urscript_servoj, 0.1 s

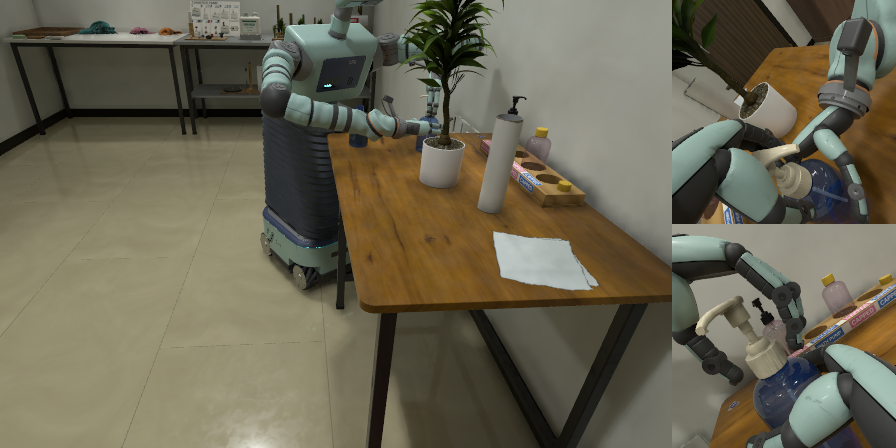R joints 87 56 -75 101 10 8 145, 580 42 804, -32 92 -21, 94 33 0, 60, tips 13 3 104, 18 76 105, 3 76 105. L joints 108 56 -66 107 97 -78 62, 587 26 855, 0 0 -100, -76 65 0, 42, tips 13 -12 104, 20 -66 105, 5 -67 105. Torso joints 69. Base. Camera 1445 -951 1180, -70 52 -49, 58 81 2
servoj([1.5134, 0.9708, -1.3111, 1.7573, 0.1743, 0.1352, 2.5221]) # right
rq_move(65) # right
set_thumb([0.013, 0.003, 0.104]) # right
set_index([0.018, 0.076, 0.105]) # right
set_middle([0.003, 0.076, 0.105]) # right
servoj([1.8934, 0.9802, -1.1536, 1.8743, 1.6981, -1.3652, 1.0742]) # left
rq_move(123) # left
set_thumb([0.013, -0.012, 0.104]) # left
set_index([0.020, -0.066, 0.105]) # left
set_middle([0.005, -0.067, 0.105]) # left
set_torso([0.069])
set_base([0.000, 0.000, 0.0000])

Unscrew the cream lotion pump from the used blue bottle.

rq_move(94) # right
set_thumb([0.013, 0.008, 0.104]) # right
set_index([0.018, 0.071, 0.105]) # right
set_middle([0.003, 0.071, 0.105]) # right
servoj([1.8903, 0.9802, -1.1509, 1.8719, 1.7016, -1.3619, 1.0602]) # left
rq_move(124) # left
set_base([0.000, 0.000, 0.0004])
